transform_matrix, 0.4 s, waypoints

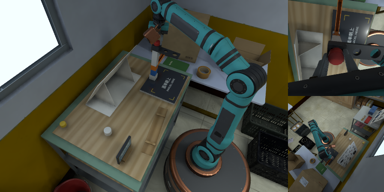R 604 -261 336, 0 -1 -100, -95 -32 0, 37. Base. Camera 297 618 959, 25 -58 -78, -90 -43 4
matrix: 0.317 -0.948 -0.002 0.604 -0.948 -0.317 -0.006 -0.261 0.005 0.004 -1.000 0.336; gripper: 0.037
base: 0.000 0.000 0.000

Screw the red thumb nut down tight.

matrix: -0.641 -0.768 0.005 0.604 -0.768 0.641 -0.001 -0.261 -0.002 -0.004 -1.000 0.336; gripper: 0.027
